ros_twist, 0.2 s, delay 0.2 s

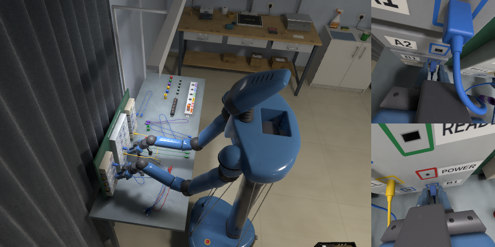R 743 -180 83, 73 1 -69, 1 -100 0, 26. L 742 76 144, 73 1 -69, 1 -100 0, 26. Base. Camera 240 1045 1686, 6 -70 -71, -99 -14 5

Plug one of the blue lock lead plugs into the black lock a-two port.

right_twist: {linear: {x: -0.189, y: -0.033, z: 0.104}, angular: {x: 0.04, y: 0.00, z: 0.04}}
right_gripper: {position: 0.026}
left_twist: {linear: {x: -0.208, y: 0.033, z: 0.071}, angular: {x: -0.08, y: 0.14, z: 0.56}}
left_gripper: {position: 0.026}
cmd_vel: {linear: {x: 0.000, y: 0.000}, angular: {z: 0.00}}
